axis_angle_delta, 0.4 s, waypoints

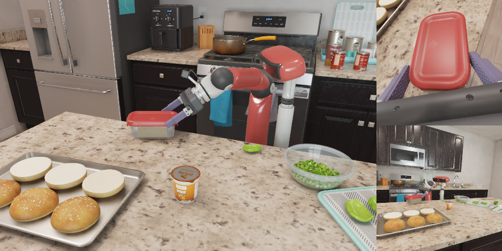R 308 343 980, 71 44 -55, 53 -85 0, 100. Camera -106 1186 1369, 34 -85 -41, -93 -37 0

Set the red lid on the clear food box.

position: 0.0 0.0 0.0; rotation: -1.00 0.06 0.05 0.1; gripper: 11.0
